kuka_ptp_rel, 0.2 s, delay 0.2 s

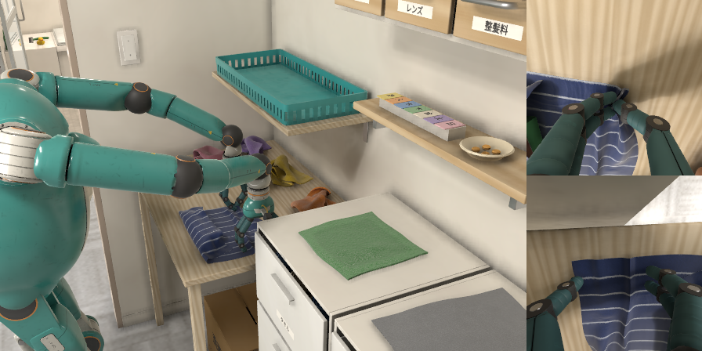R joints 77 27 -77 50 82 -74 -142, 570 -131 17, -1 -1 -100, -100 0 1, 87, tips 0 -53 146, 12 51 146, -12 51 146. L joints 86 22 -97 42 -77 66 37, 580 103 18, 0 0 -100, 100 2 0, 0, tips 0 7 146, 12 -5 147, -12 -5 147. Torso joints 485. Base. Camera 87 -1371 868, 34 84 -43, 92 -39 -3

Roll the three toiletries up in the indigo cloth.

R: PTP_REL {A1 -0.03, A2 0.07, A3 -0.02, A4 0.21, A5 -0.04, A6 0.01, A7 0.14}
R: GRIP(83.7)
R: SET_thumb({thumb_x 0.0, thumb_y 2.8, thumb_z 0.0})
R: SET_index({index_x 0.0, index_y -2.4, index_z 0.0})
R: SET_middle({middle_x 0.0, middle_y -1.3, middle_z 0.0})
